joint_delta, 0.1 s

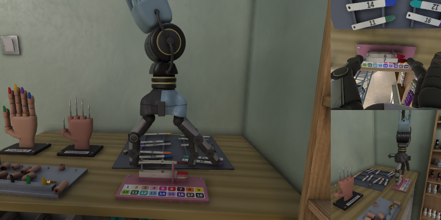R joints 45 40 -18 120 28 24 20, 335 -480 73, -1 0 -100, -25 -97 0, 123, tips 0 -75 178, 30 124 157, 0 71 179, -30 124 157. Torso joints 541. Base. Camera -134 -397 284, 97 -18 -18, -18 -98 0

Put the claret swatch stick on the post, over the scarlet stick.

R507511509499506488494485t500502501i500501499m500497500r500500500 B500500500
